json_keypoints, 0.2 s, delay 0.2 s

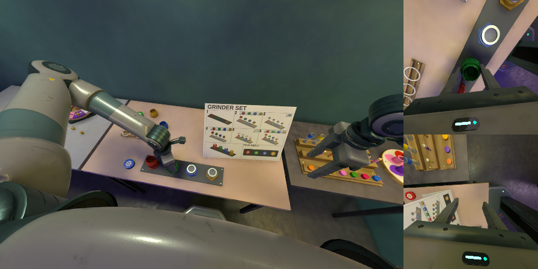R 383 -352 1052, 0 0 -100, -98 21 0, 74. L 366 216 853, 0 0 -100, -80 -60 0, 55. Base. Head 10 55. Camera 125 11 1517, 56 10 -82, 17 -98 0
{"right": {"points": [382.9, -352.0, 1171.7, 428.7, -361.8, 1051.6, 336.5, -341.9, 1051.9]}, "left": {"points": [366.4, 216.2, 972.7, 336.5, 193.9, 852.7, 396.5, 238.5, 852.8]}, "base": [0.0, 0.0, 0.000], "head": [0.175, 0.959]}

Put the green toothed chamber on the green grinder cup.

{"right": {"points": [383.1, -351.5, 1171.8, 428.9, -361.5, 1051.7, 336.8, -341.6, 1051.9]}, "left": {"points": [366.3, 216.5, 971.1, 333.7, 205.6, 851.1, 398.9, 227.6, 851.1]}, "base": [0.0, -0.1, 0.000]}
